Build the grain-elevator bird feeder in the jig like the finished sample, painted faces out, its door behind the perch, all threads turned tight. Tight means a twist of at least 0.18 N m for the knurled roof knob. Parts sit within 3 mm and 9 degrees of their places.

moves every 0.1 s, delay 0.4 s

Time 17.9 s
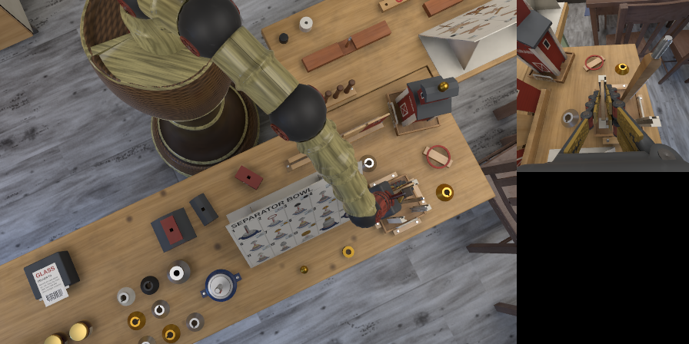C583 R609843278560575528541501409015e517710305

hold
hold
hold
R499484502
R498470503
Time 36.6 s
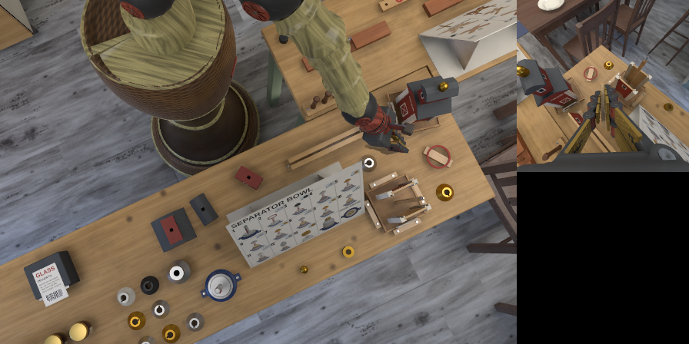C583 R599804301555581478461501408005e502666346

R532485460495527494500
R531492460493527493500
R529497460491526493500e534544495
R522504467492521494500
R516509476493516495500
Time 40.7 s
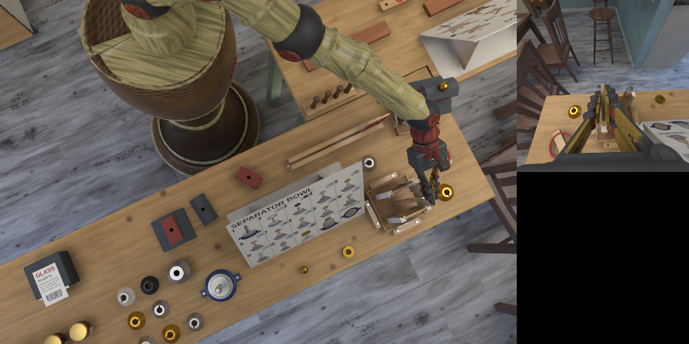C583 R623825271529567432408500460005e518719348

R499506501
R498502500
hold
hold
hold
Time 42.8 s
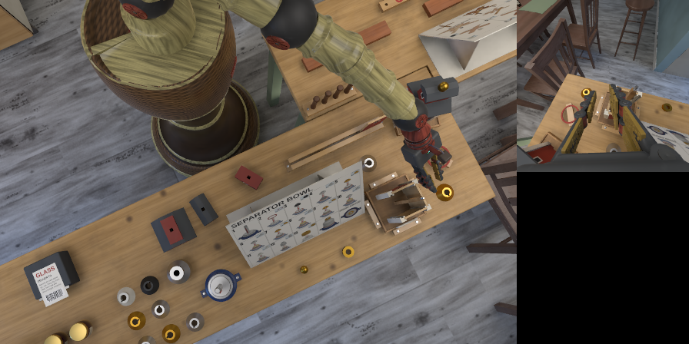C583 R622814283547575453430499429028e512700347

R475502541502473504500e504475492
R473506541502472503500
R471510541502472502500
R470513540501472501500
R469518538501472501500e501506493
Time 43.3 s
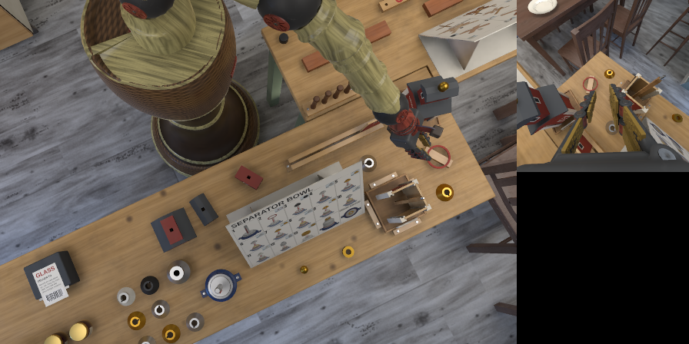C583 R614811305556581481468499405028e511677346

R469523536501472500500e504511490
R472528530501475500500
R477532522501480500500
R487525512501486499500
R493520506501491500500
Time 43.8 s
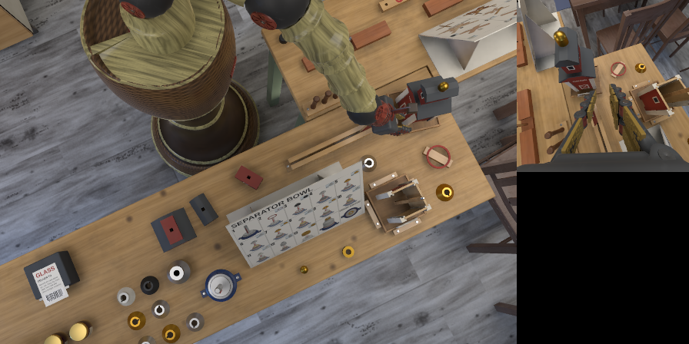C583 R600818324556582508515499401028e506674345

R498510502
R498503501
hold
hold
hold
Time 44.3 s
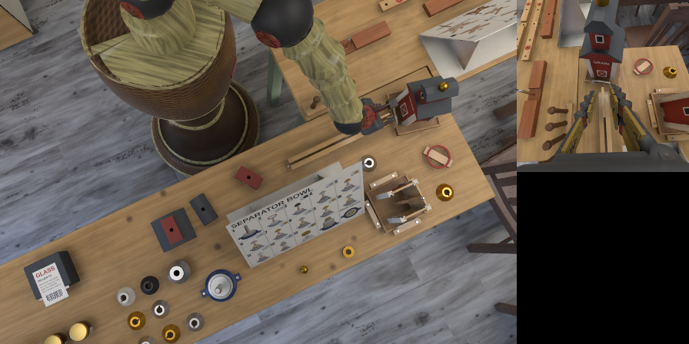C583 R593831332552582524541500409028e508683341

R500507500
R501516500
R500522500
R499521500499500499492
R498516500
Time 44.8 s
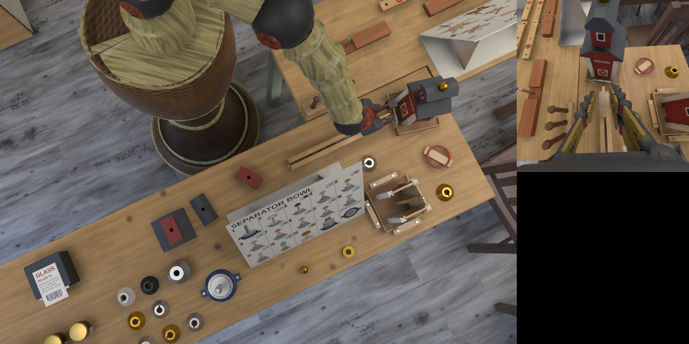C583 R593831332552582524541501409028e509684340

R497510501500500499472
R498504500
R498502500500500500500
hold
hold
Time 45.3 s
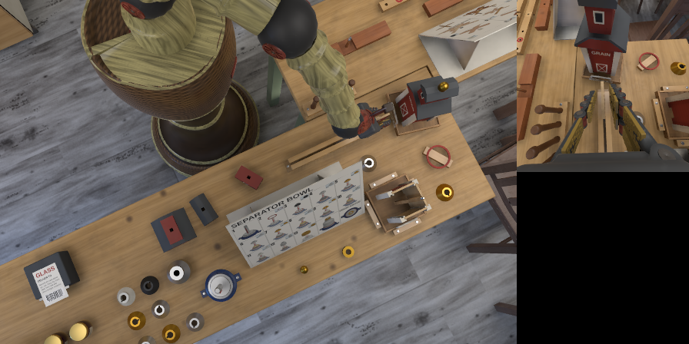C583 R593842332552582524541500409028e511692339

hold
hold
hold
hold
R499484501
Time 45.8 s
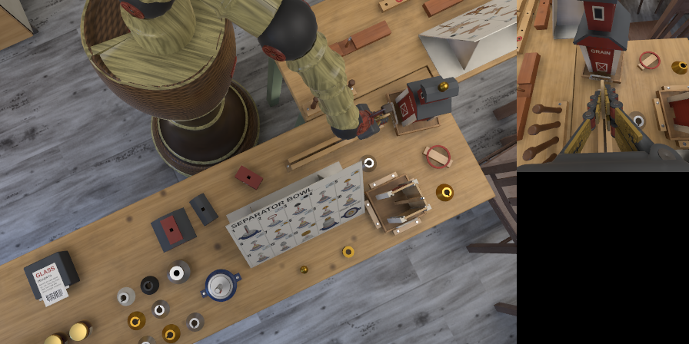C583 R593843332552582524541500409005e511694339

R498469500500501500500
R496452495500508501500
R492446489500516501500
R489443480499524502500
R487447472500527502500
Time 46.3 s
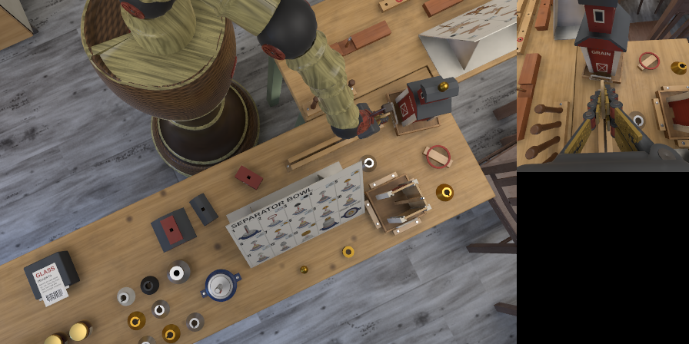C583 R593840332553582524541500409005e511693339

R488453463500530502500
R491458456500531502500
R495463450500533502500
R499467447500534502500
R504473444500534501500
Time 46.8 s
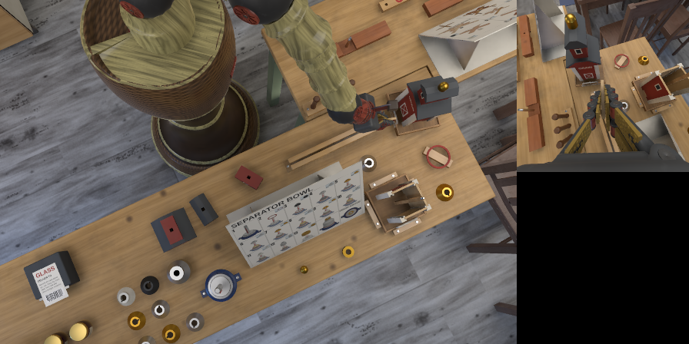C583 R588812321556583502503500400005e497667346

R508478443500534500500
R514485442499534499500
R519491442498533499500
R523499445498531499500
R526505448498529498500
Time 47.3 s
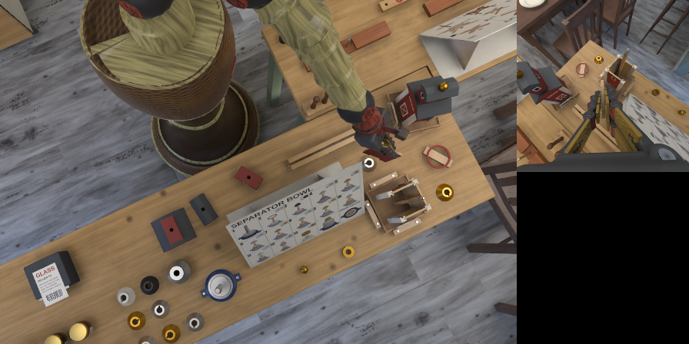C583 R589798294547584473449501414005e497657345

R524512458497525498500
R520515470497519499500
R511514484497511499500
R503509494498506499500
R498504500
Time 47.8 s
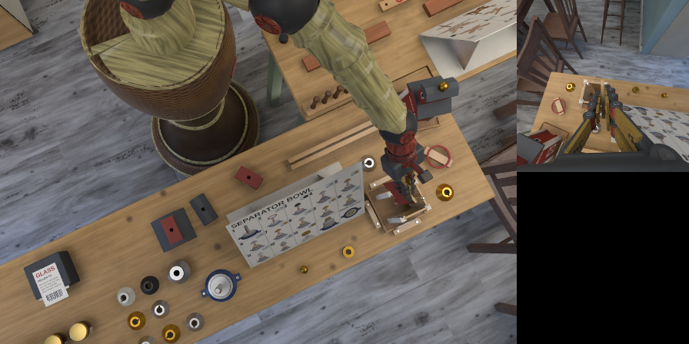C583 R600799268528583452414501450005e511669338

hold
hold
hold
hold
hold
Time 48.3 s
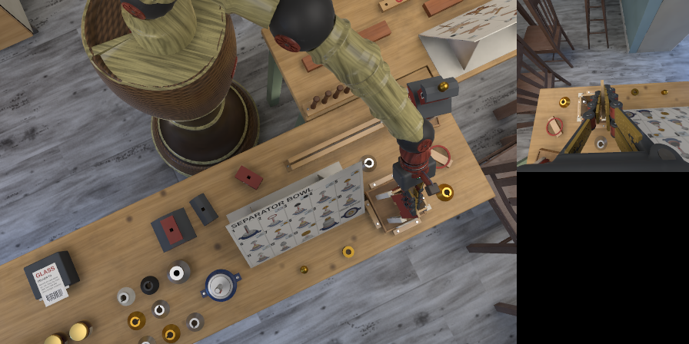C583 R603804264523582447408500460005e515677337

hold
R499497502
hold
hold
hold
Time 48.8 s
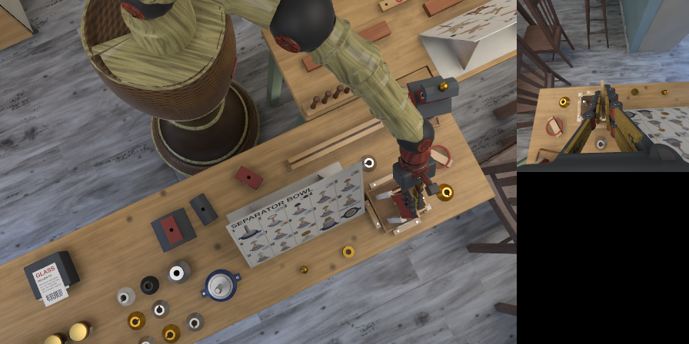C583 R603804263523582447409500460005e516677337

hold
R499500501
R499503501
R499505502
R499504502
R499504501
R498504501
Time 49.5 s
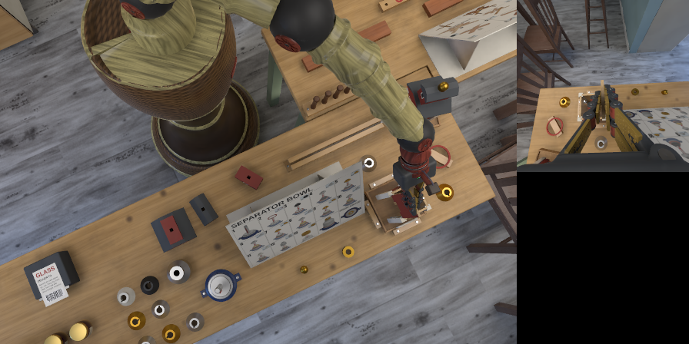C583 R603804264523582447409500460005e516677337

hold
hold
hold
hold
R499509501
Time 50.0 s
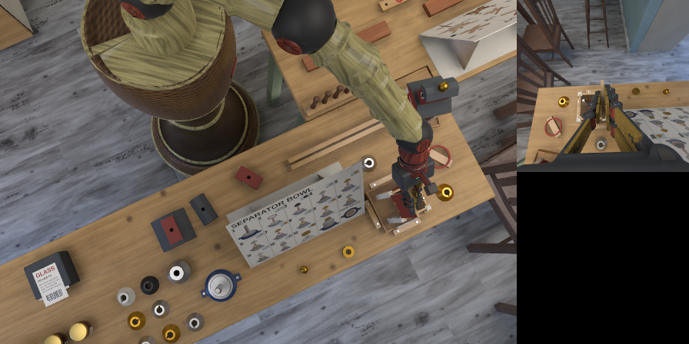C583 R603808264523582447409500460005e517680337

R499520501
R499532501
R500536501
R498539501
R498539501
R499538501
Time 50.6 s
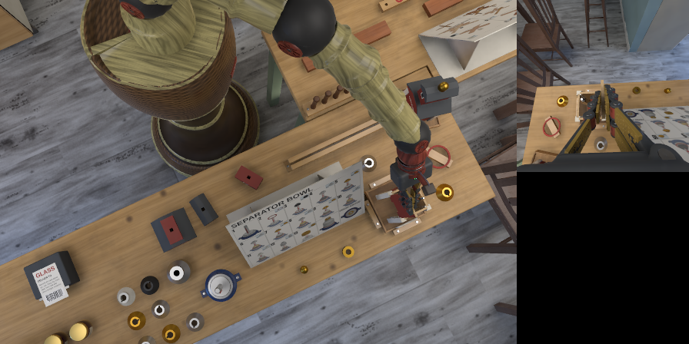C583 R603812264523582447408500460005e518683336

R498538502
R499529502
R499518501500499499518
R499507501
hold
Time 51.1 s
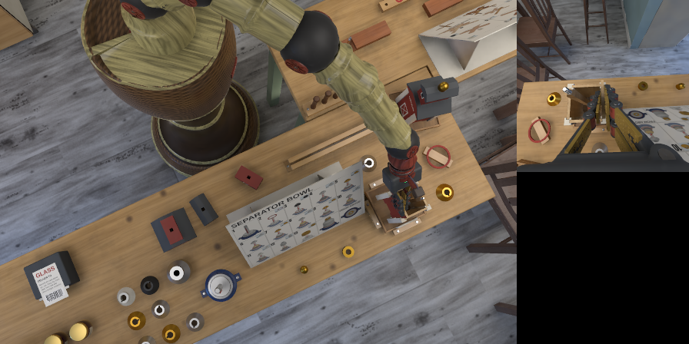C583 R603832264523582447408500460005e521699334

hold
R499499501
R499499501
hold
hold
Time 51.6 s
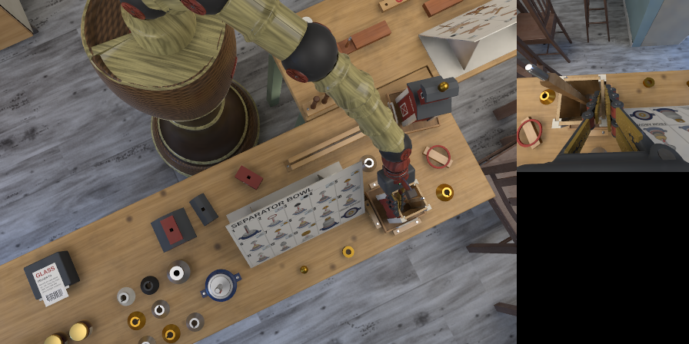C583 R603841264524582448409500459011e522707333

hold
hold
R498483501
R499466502
R501446504502496501500
R498441508505493503540
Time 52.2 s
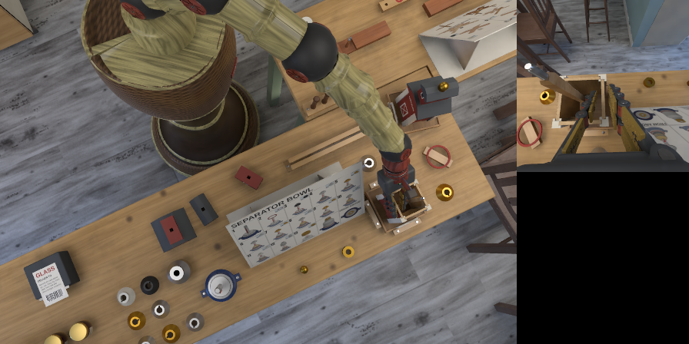C583 R603841264524582448409500459024e522707333

R492441509506491504540
R480451509506491504540
R464460507506489504540
R450466504506488504540
R439473500505487504540
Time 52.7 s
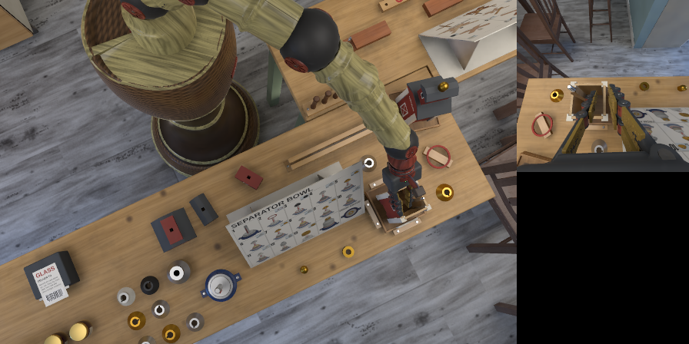C583 R604825265525583451411500455024e520690334

R434479498504487503540
R433486497503486502540
R433490496501486502540
R433494495500486501540
R433496495499486499540
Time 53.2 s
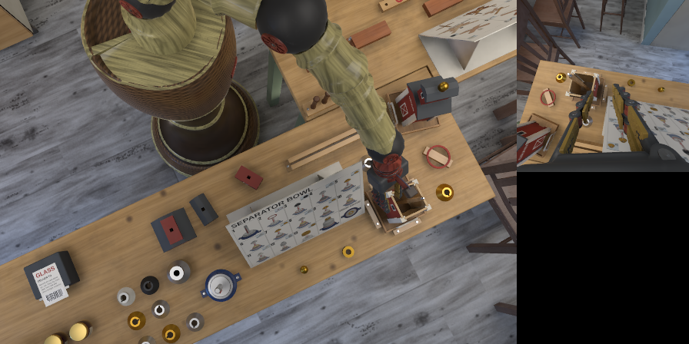C583 R586805268528589464421500438045e509662330

R433498495499485498540
R433500495498485498534
R433501494498485498500
R434503494499485498500
R435504493499485497500
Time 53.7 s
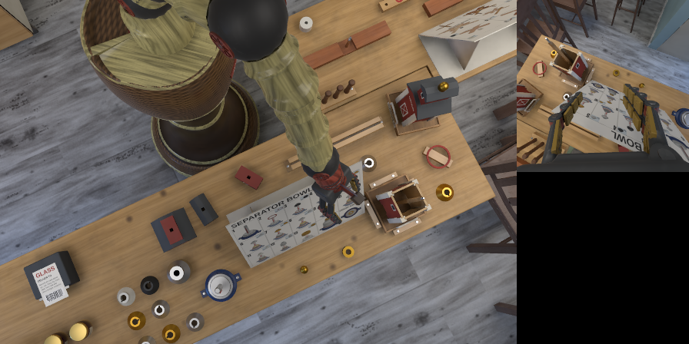C583 R553801265535590473439500421089e493646321

R436506492499485497500
R436508492499485497500
R436509492499485496500
R436511492499485496500
R436513492499485496500
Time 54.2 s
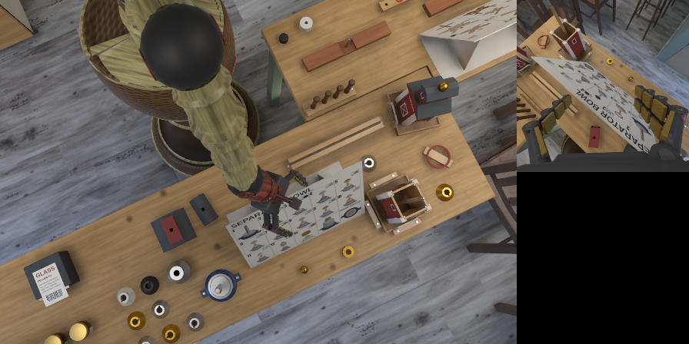C583 R520802262546587481462500407123e472644309

R437515491500485496500
R438518492500486495500
R439520491500486495500
R440523492500486495500
R442526491501486496500
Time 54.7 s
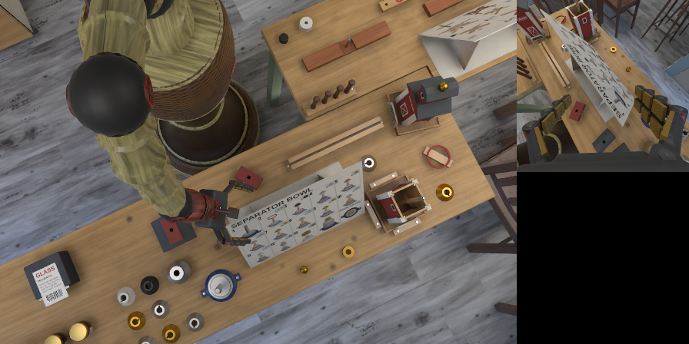C583 R485808257557582495491500400123e441653293

R444530492501487496500
R447534491501487496500
R450538492501488496500
R455545493501488496500
R462550495501489496500
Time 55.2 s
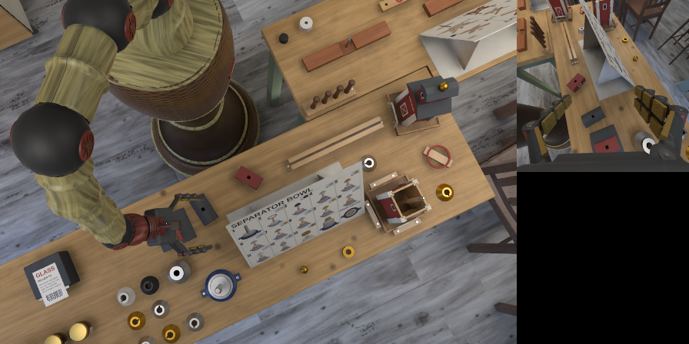C583 R458819253563577509514500401123e421667284

R473553496501491497500
R484551497501493499500
R493541499500496500500
R499527500
R501513500
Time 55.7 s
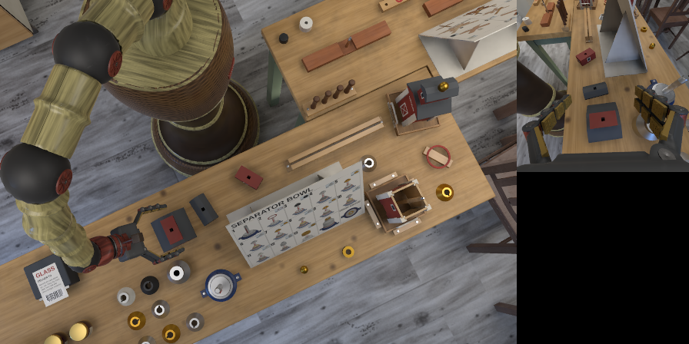C583 R433840249566571525535500406123e403696276

hold
hold
hold
hold
hold
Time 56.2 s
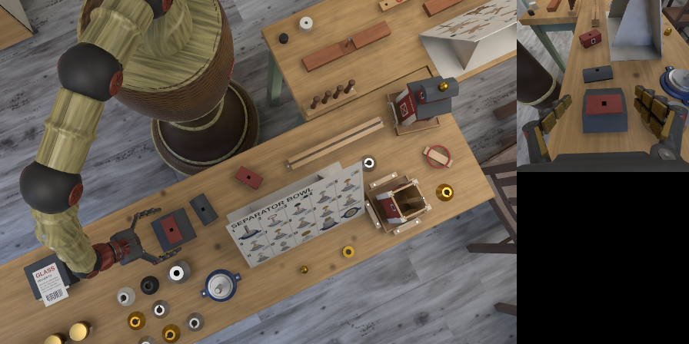C583 R428858249566569531542501409123e400716273

R502499500
hold
hold
hold
R501508501500499500500
R502519501
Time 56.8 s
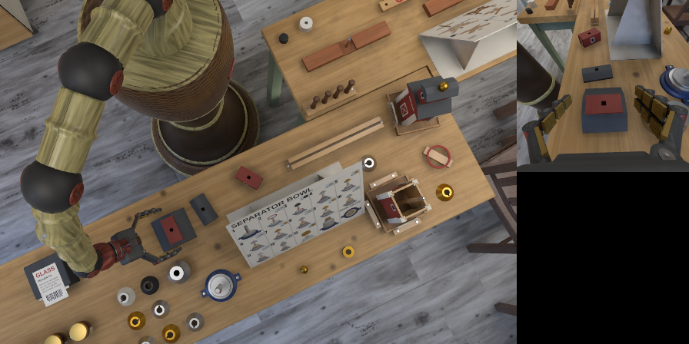C583 R428858248565570530541501409123e401716273

R503527502
R501526501
R500520501
R500513501499500500460
R500506501499500501460
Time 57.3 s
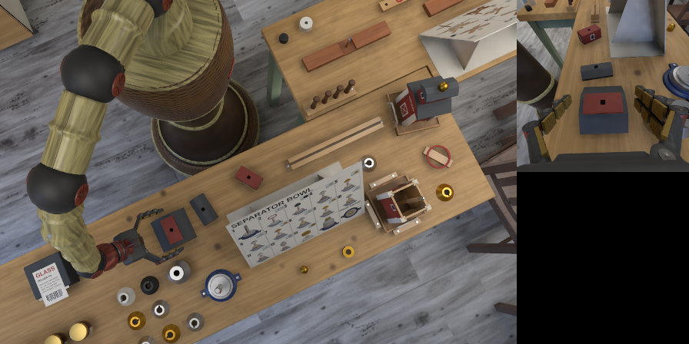C583 R429864248565569531542501409123e401720273

R500503502499500501460
hold
hold
R500498501500500500460
R500498501500500500460
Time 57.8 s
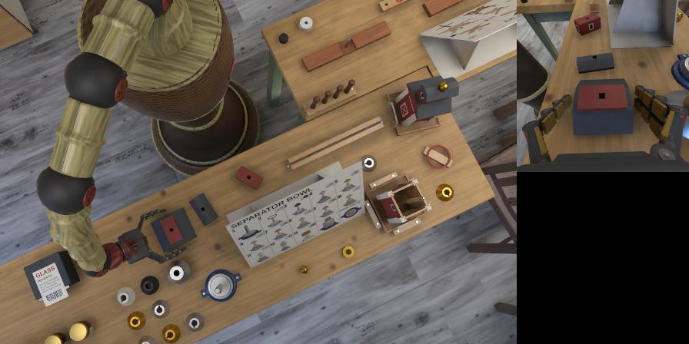C583 R429872248565570531542501409123e402730273

R501498501500500500490
R501498501500500500490
R500498501500500500490
R500498501
hold
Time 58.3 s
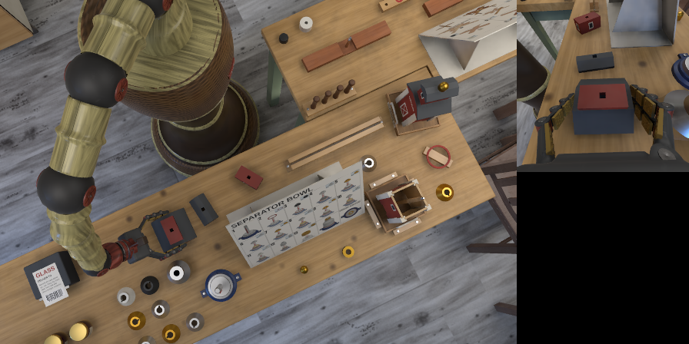C583 R429872248565570531542501409107e402730273

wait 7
R499482502
R500465502
R502448505
R506443512
R514441521
R522443529501500499500
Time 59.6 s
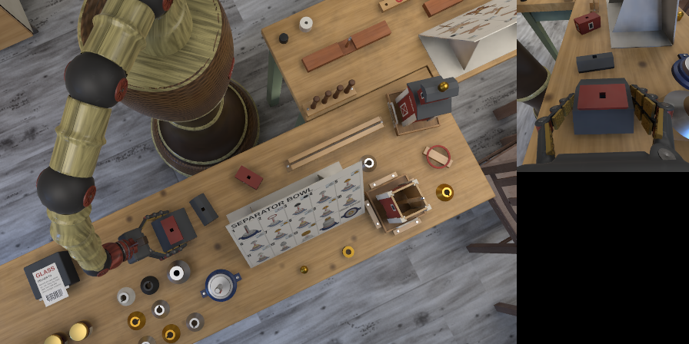C583 R429871249565570531542501409107e402728273

R531446534
R536449534
R541453534
R545456532
R549459529
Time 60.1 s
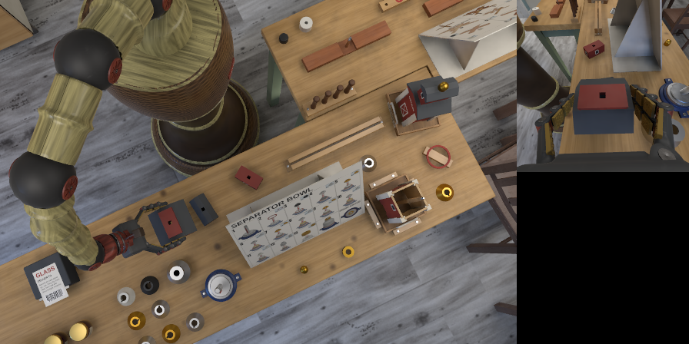C583 R434844256564571529542500409107e404699276

R552461527
R555464524
R557466522
R559468520
R560470517
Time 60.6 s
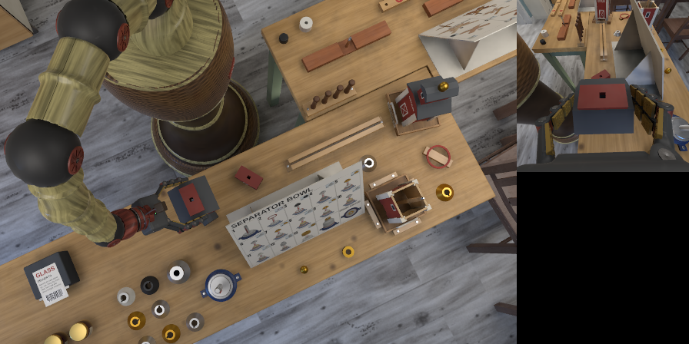C583 R455822271564571530542500409107e418673282

R562473514
R563475511
R564478509
R565479506500501498500
R566481504
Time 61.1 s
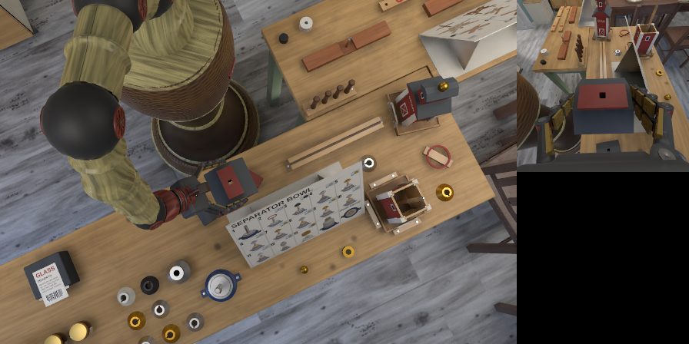C583 R484806281564571530542501409107e439657291

R567482502
R567485500
R567487498
R567489496
R568490495
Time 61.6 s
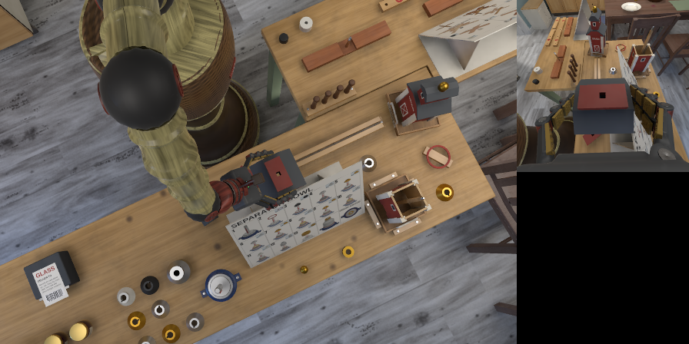C583 R520795284565570530542501409107e465649301

R568492493
R568494492
R568496490
R568498488
R567501487
